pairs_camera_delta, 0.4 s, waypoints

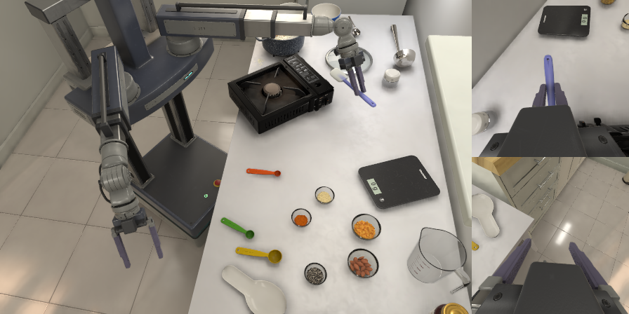R -254 279 952, 23 94 26, -96 26 -9, 80. L 457 -244 1274, 37 87 33, -88 44 -17, 17. Camera 1047, -9 -60 -80

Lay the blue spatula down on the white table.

R: position x=+0 y=+0 z=+0 | L: position x=+38 y=-6 z=+2 rotation rx=-1.0 ry=-2.5 rz=+1.5 grip=-17
